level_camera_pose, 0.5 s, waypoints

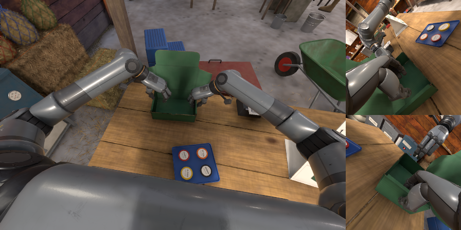R 120 582 413, -8 100 3, -99 -8 8, 3, tips 18 37 121, 24 57 123, 6 57 122, -14 43 56. L -68 504 400, 0 100 9, -98 -2 19, 39, tips 16 -19 124, 26 -75 125, 6 -75 125, -13 -41 66. Base. Head 9 59. Camera 635, 0 86 52, 100 0 0
R530645353492600503401492508003t500500500i500500500m500500500r500500500 L483626350500600509402498519039t500500500i500500500m500500500r500500500 B500500500 E500500

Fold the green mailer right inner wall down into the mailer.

R530649353491600500401491509000t503525489i499490496m500492496r500499500 L503624337503595531402495522053t501509500i501491500m500491500
